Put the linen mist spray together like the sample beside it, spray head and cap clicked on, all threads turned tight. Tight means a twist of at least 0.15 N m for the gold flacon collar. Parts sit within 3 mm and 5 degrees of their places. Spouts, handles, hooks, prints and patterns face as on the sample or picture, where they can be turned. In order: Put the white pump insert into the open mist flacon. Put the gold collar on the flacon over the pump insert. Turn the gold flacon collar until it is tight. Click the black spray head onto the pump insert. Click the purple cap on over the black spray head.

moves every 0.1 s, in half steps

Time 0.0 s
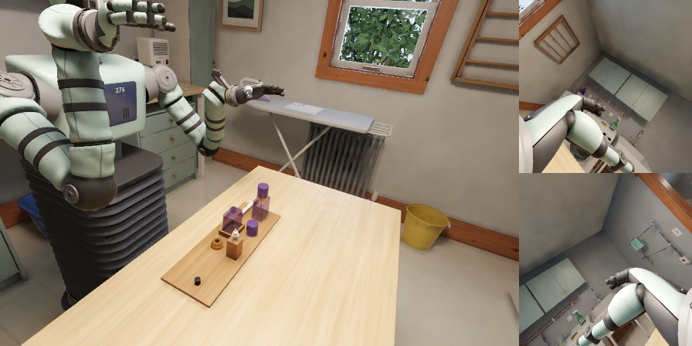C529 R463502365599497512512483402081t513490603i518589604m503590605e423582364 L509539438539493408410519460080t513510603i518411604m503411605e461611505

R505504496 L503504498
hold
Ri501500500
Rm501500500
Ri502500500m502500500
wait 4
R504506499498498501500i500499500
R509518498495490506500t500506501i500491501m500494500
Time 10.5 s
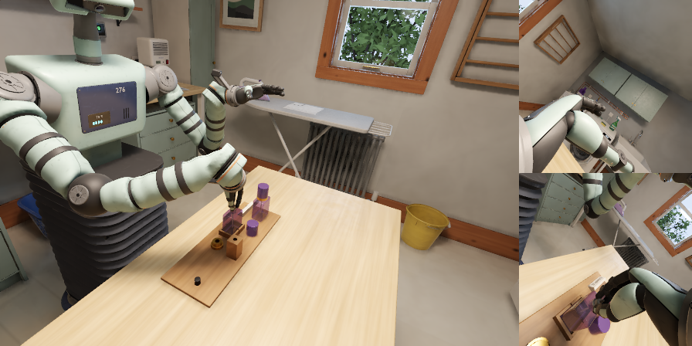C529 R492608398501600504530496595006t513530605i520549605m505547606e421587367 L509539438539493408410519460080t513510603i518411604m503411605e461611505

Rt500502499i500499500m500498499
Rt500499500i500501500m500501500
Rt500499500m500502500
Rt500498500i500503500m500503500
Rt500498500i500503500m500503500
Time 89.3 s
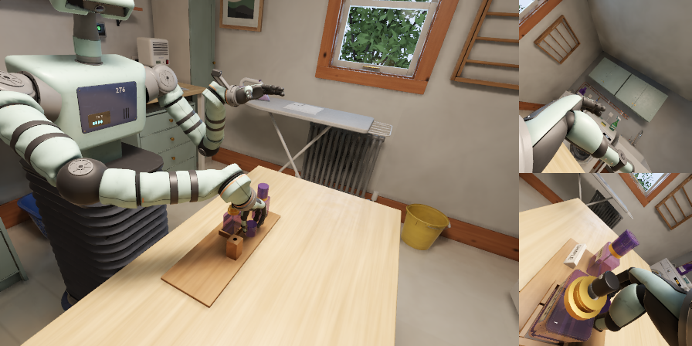C529 R506624398500600499574500567029t513513605i521555606m505555606e424575359 L509539438539493408410519460080t513510603i518411604m503411605e461611505

R506500498t501515497i499496498m500494497
R506480498t501517497i499493498m500493497
R503454498
R498430497
R490412497501498502500
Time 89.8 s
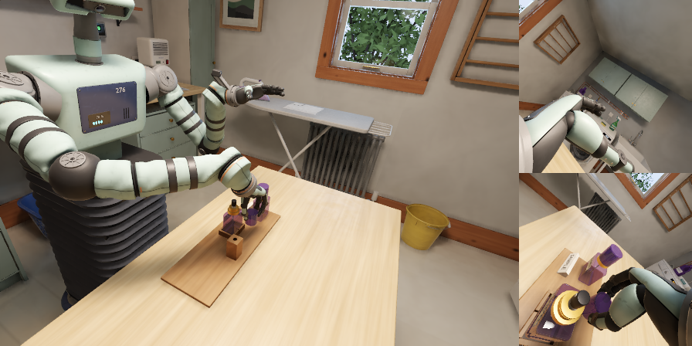C529 R505611398500600499574500567027t513516604i521555605m505555605e424570356 L509539438539493408410519460080t513510603i518411604m503411605e461611505

R482402499i498493498e485438454
R472404499e480436450
R456430501e467452447
R446464501
R460510500
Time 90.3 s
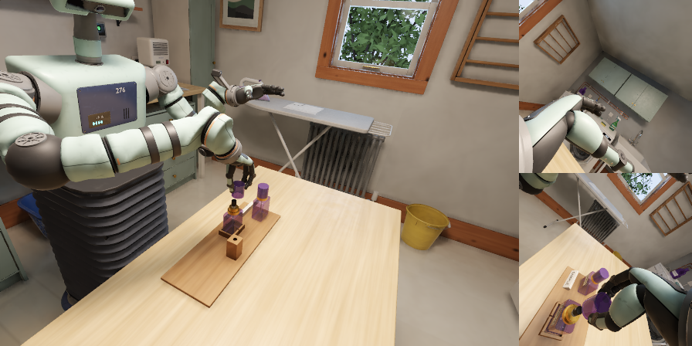C529 R494593399500600499574500567027t513516604i520555605m505555605e419558345 L509539438539493408410519460080t513510603i518411604m503411605e462612505

R483546498
R499548498
R504534499
R504518499
hold
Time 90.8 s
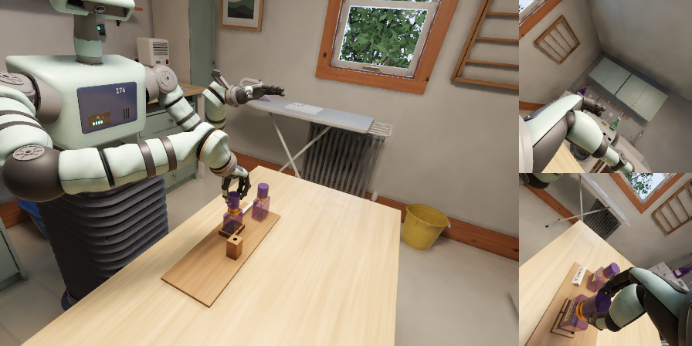C529 R492601399499600500574501568027t513516604i520555605m505555605e416563344 L509539438539493408410519460080t513510603i518411604m503411605e462612505

hold
hold
hold
R504508499499504498500
R506512501498508497500
R506514501498514497500
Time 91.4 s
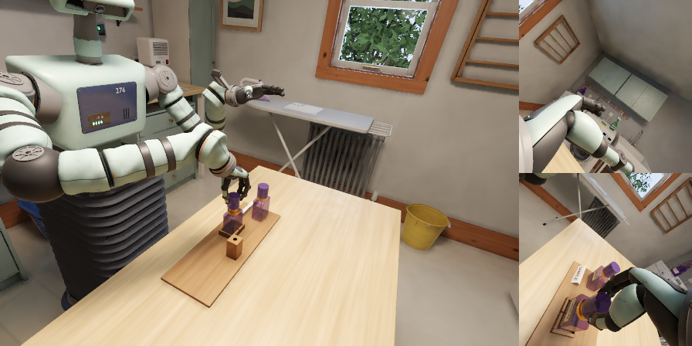C529 R492602399500600499575500566027t513516604i520555605m505555605e416564344 L509540438539493408410519460080t513510603i518411604m503411605e462612505

R504514499499518498500
R503512498500514500500
R503508498501508502500
R503508498500504500500
R504506499500502500500
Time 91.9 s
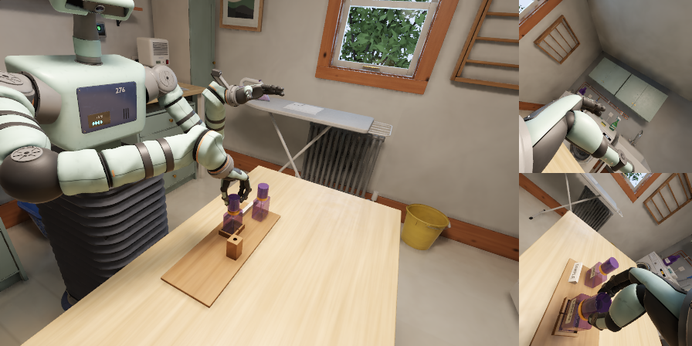C529 R493604399501600498582500557027t512515604i520555605m505555605e416564344 L509539438539493408410519460080t513510603i518411604m503411605e462612505

hold
hold
R503504498t502519496i499491498m500491497
R503506498t504529491i498486496m499486495
Rt504534488i498484494m499484493
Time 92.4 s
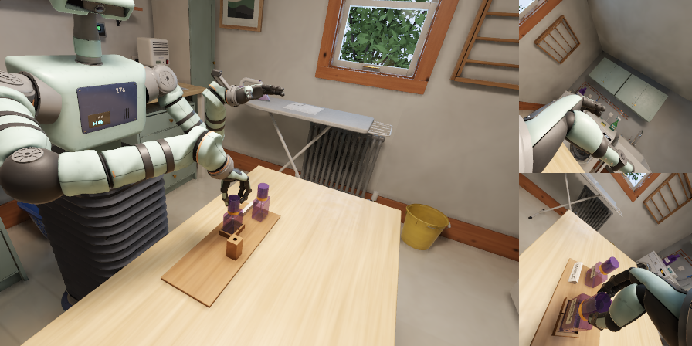C529 R493604399501600498583500556027t513516604i520555605m505555605e416564344 L509539438539493408410519460080t513510603i518411604m503411605e462612505

Rt504535487i497482493m499483492
R503512498
R503520498
R503524498
R505528496
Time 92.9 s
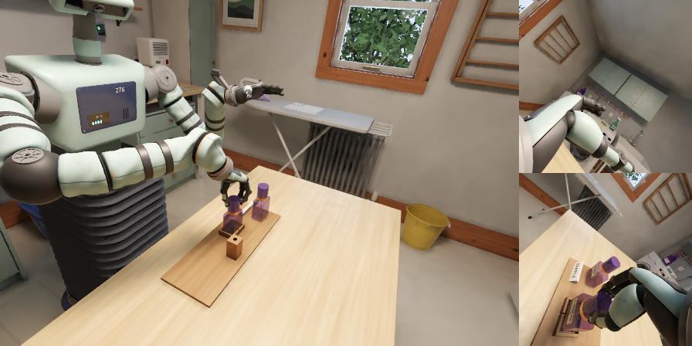C529 R493605399502600498582499557026t513517604i519555605m503554605e416565344 L508539438539493408410519460080t513510603i518411604m503411605e461611505

R505526496
hold
hold
R504512495
R502498496
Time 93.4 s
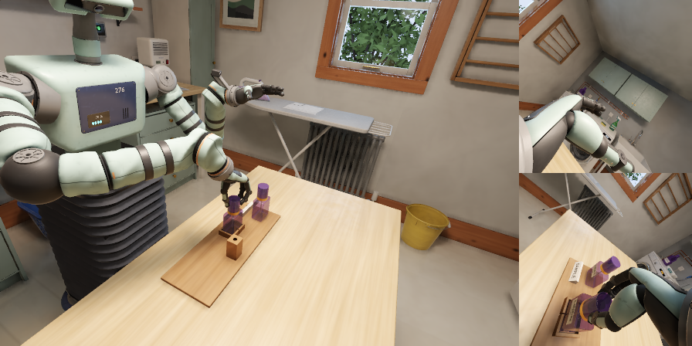C529 R493605399501600498582500557026t513516605i519554605m503554605e416565344 L509540438539493408410519460080t513510603i518411604m503411605e462612505

R502494496
R503490498
hold
R502496499
hold
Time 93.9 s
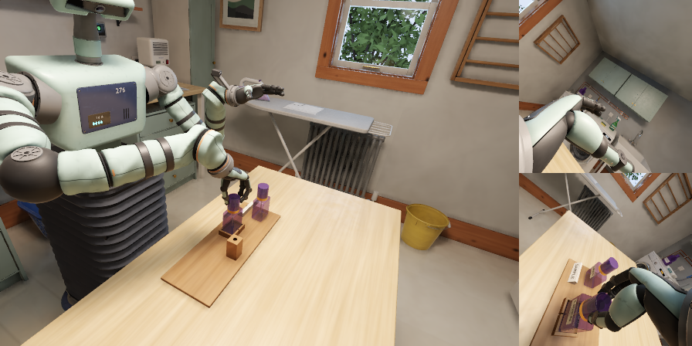C529 R493603399501600498583500557026t513516605i519554605m503554605e416564344 L509539438539493408410519460080t513510603i518411604m503411605e462612505

hold
hold
R503510498
R503514498
hold
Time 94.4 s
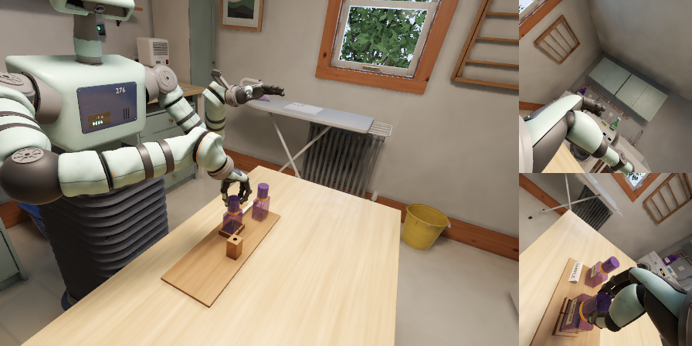C529 R493604399501600498582500557026t513516605i519554605m503554605e416564344 L509539438539493408410519460080t513510603i518411604m503411605e462612505

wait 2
R504504499t501519496i499491498m501491497
R503506498t500499500i500499500m500499500
Ri500501500m500501500
Rt500499500i500502500m499502500
Rt500499500i500502500m500502500
Rt500498500i500503500m500503500
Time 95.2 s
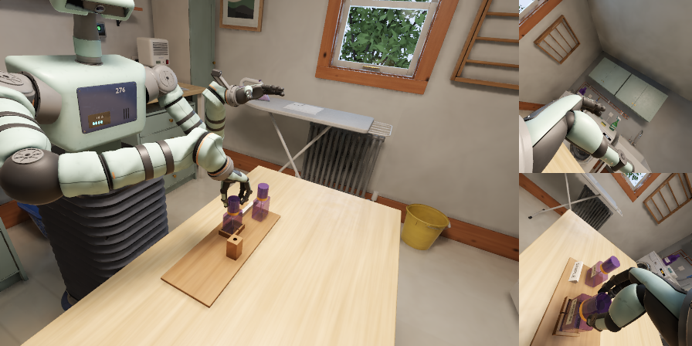C529 R493605399501600498582500557031t513513605i520557605m503556605e416565344 L509539438539493408410519460080t513510603i518411604m503411605e462612505

R504504499t500495499i500508500m500509500
Rt500492499i500513500m501514500
Rt500489500i500517500m501518500
R503492498t500486500i500518500m502518500
R503474498t500484499i500516500m501519500
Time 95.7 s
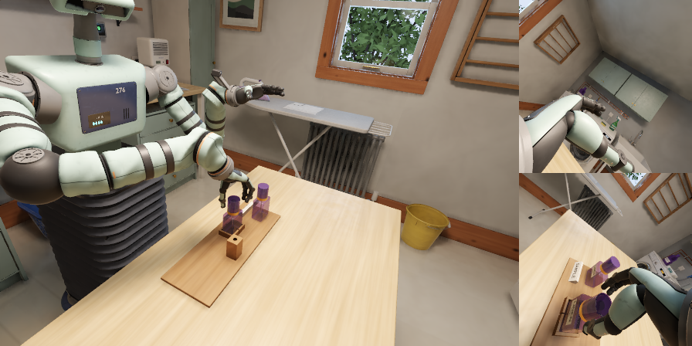C529 R493604399501600498583500556062t513501605i520575606m504575606e416564344 L509539438539493408410519460080t513510603i518411604m503411605e462612505

R500462497502510493500t500488499i500511500m501514500
R496460495507526480500i500507499
R492460496510540467500i500504499
R488460497514550459500
R488460497515552456500e464542485
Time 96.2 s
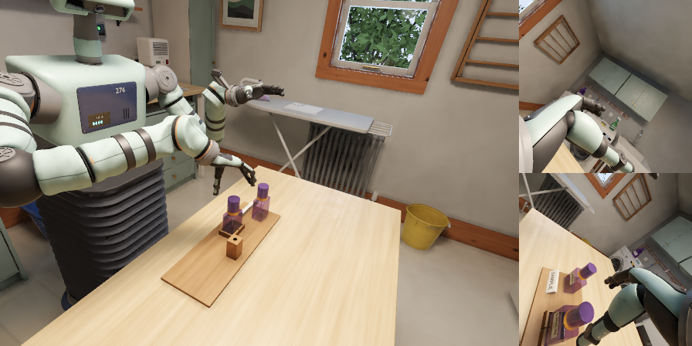C529 R491593399519598501591481536081t513490603i520588605m505589606e409564338 L509539438539493408410519460080t513510603i518411604m503411605e462612505

R490464497514546462500
R493474498510538470500
R497482500508528477500
R500488500505518484500
R502496499502510493500
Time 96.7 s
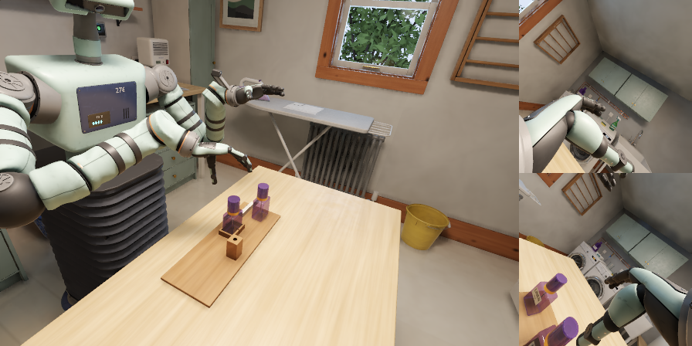C529 R489584399549587499587451498081t513490603i520588605m505589606e406574340 L509540438539493408410519460080t513510603i518411604m503411605e461611505

R502502499500504497500
hold
R503506498
hold
hold
